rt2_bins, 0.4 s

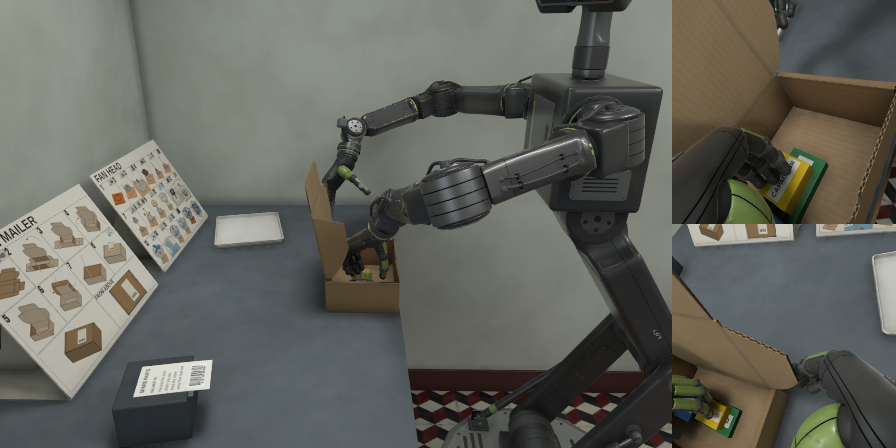R 526 -165 159, -45 65 -60, 87 20 -44, 96, tips 15 -12 123, 22 106 124, 4 106 125, -12 106 122, -27 103 103. L 451 25 54, -13 -14 -98, -84 55 4, 50, tips 15 -14 124, 21 -79 125, 4 -78 125, -13 -82 122, -27 -81 109. Base. Camera 398 1140 605, 11 -93 -36, -99 -11 -2

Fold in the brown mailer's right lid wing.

0 97 150 131 123 104 105 1 128 128 128 127 128 128 128 128 128 128 128 128 128 128 128 128 127 128 128 128 128 99 128 128 128 128 128 128 128 128 128 128 129 128 128 128 128 128 128 128
